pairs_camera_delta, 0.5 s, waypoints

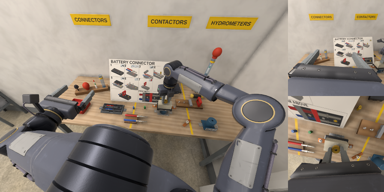R 135 30 651, 0 69 72, 98 -13 13, 26. L -275 -21 440, 17 -64 75, 98 19 -5, 110. Base. Head 21 46. Camera 609, 0 -69 -72

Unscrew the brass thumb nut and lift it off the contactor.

R: position x=+1 y=-1 z=-1 rotation rx=-0.1 ry=+18.0 rz=+18.6 grip=+11 | L: position x=+0 y=+0 z=+0 | base forward=+0 left=+0 turn_left=+0.0 | head pan=+0.1 tilt=+0.0
